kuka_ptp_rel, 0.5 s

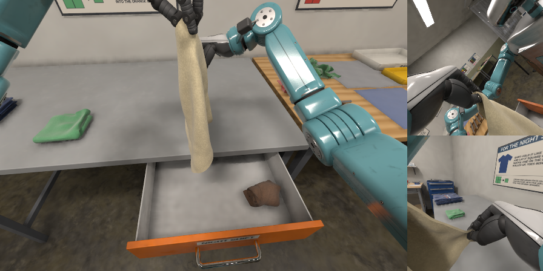R joints 84 10 -30 58 84 -79 2, 636 -8 1040, -32 59 -74, 75 63 18, 0, tips 15 38 124, 21 48 125, 4 45 125. L joints 108 11 -51 56 133 -91 -57, 497 -19 1194, -16 -49 -86, 43 75 -51, 0, tips 16 -40 124, 22 -50 125, 4 -43 123. Torso joints 211. Base. Head -6 46. Camera 190 -8 1265, 69 -7 -72, -10 -99 0

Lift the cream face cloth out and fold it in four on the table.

R: PTP_REL {A1 7.04, A2 0.10, A3 0.37, A4 -9.95, A5 -0.69, A6 -0.87, A7 -15.09}
L: PTP_REL {A1 0.87, A2 -4.32, A3 -0.89, A4 -1.37, A5 -4.77, A6 -0.81, A7 -9.74}
